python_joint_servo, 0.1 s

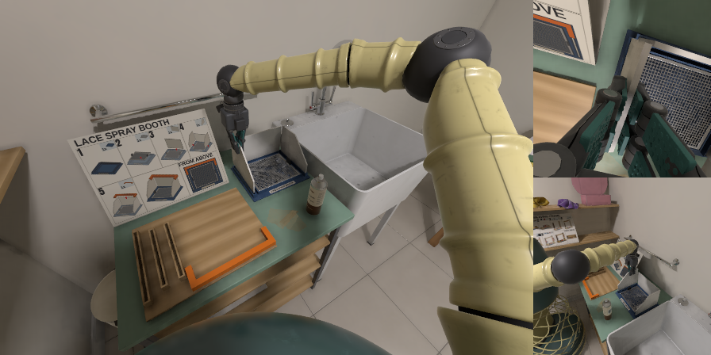R joints 115 9 68 85 -65 -74 34, 761 161 166, 4 3 -100, 56 -83 -1, 4. Torso joints 524. Base. Camera 133 6 598, 73 5 -68, 7 -100 0
arm.servo_j([2.000, 0.160, 1.193, 1.487, -1.131, -1.286, 0.595])
arm.gripper.move(0.004)
torso.move(0.524)
base.move(0.000, 0.000, 0.000)

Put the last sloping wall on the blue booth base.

arm.servo_j([1.993, 0.159, 1.185, 1.491, -1.134, -1.273, 0.596])
arm.gripper.move(0.000)
